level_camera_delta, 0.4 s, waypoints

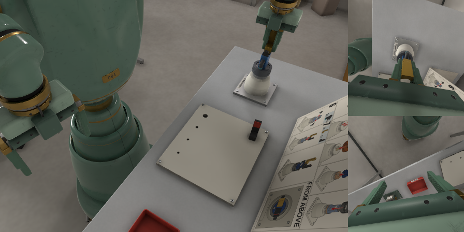R -215 409 288, 0 100 0, 70 0 71, 110. L 297 474 716, 1 100 1, 85 0 -52, 20. Base. Camera 635, 0 74 67, 100 0 0

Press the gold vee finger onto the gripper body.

R500500499 L500503499500500500480 B500500500
